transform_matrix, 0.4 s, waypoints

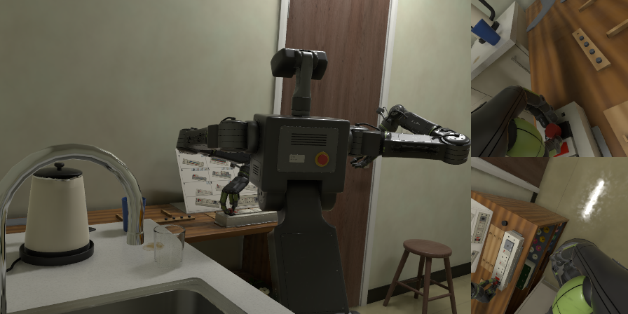R 237 -318 332, 8 94 -33, 34 -34 -88, 96, tips 15 -12 123, 21 106 124, 4 106 125, -13 107 122, -28 104 102. L 357 137 63, -1 -1 -100, 49 -87 0, 20, tips 16 -32 123, 24 -66 125, 5 -66 125, -10 -42 56, -22 -42 51. Base. Camera -1417 559 534, 96 -23 -14, -23 -97 6
right matrix: 0.938 0.338 0.083 0.237 0.040 -0.342 0.939 -0.318 0.346 -0.877 -0.334 0.332; gripper: 0.096; thumb: 0.015 -0.012 0.123; index: 0.021 0.106 0.124; middle: 0.004 0.106 0.125; ring: -0.013 0.107 0.122; little: -0.028 0.104 0.102
left matrix: 0.871 0.492 -0.012 0.357 0.492 -0.871 -0.009 0.137 -0.015 0.002 -1.000 0.063; gripper: 0.020; thumb: 0.016 -0.032 0.123; index: 0.024 -0.066 0.125; middle: 0.005 -0.066 0.125; ring: -0.010 -0.042 0.056; little: -0.022 -0.042 0.051
base: 0.000 0.000 0.000

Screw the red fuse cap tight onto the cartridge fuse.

right matrix: 0.937 0.339 0.084 0.237 0.040 -0.342 0.939 -0.318 0.347 -0.876 -0.334 0.332
left matrix: 0.617 0.787 0.008 0.358 0.787 -0.617 0.006 0.137 0.010 0.003 -1.000 0.064; gripper: 0.028; thumb: 0.017 -0.023 0.125; index: 0.024 -0.067 0.125; middle: 0.006 -0.066 0.125; little: -0.021 -0.041 0.052
base: 0.000 0.000 -0.001
